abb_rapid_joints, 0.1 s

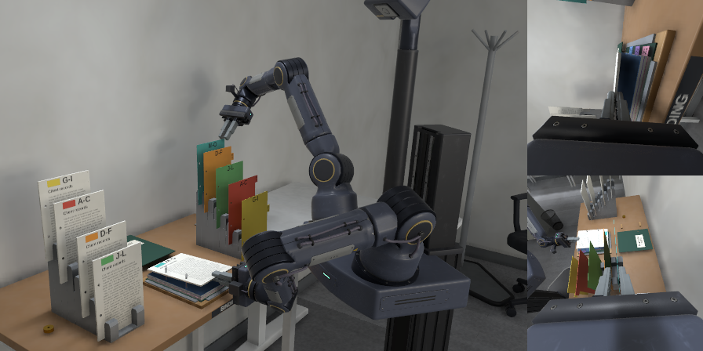R joints 47 20 -37 69 47 101 59, 303 -589 382, 54 45 -71, 62 -78 -3, 14. L joints 6 99 20 105 137 72 -136, 419 -159 59, 62 -78 -6, -4 5 -100, 3. Torso joints 577. Base. Camera 718 1175 746, -29 -92 -27, -95 29 4
T_ROB_R: MoveAbsJ [47.4,19.5,-37.4,68.6,46.8,100.7,59.2], vmax, fine, tool0;
T_ROB_R: g_MoveTo 14.2;
T_ROB_L: MoveAbsJ [5.9,99.4,19.8,104.8,136.9,72.1,-135.9], vmax, fine, tool0;
T_ROB_L: g_MoveTo 3.2;
Set_torso [576.7];
Set_base [0.0,0.0,0.0];

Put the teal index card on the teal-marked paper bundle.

T_ROB_R: MoveAbsJ [47.8,20.5,-37.3,69.9,47.0,99.2,57.5], vmax, fine, tool0;
T_ROB_L: MoveAbsJ [6.0,100.6,19.2,103.3,136.0,72.2,-135.2], vmax, fine, tool0;
T_ROB_L: g_MoveTo 0.0;
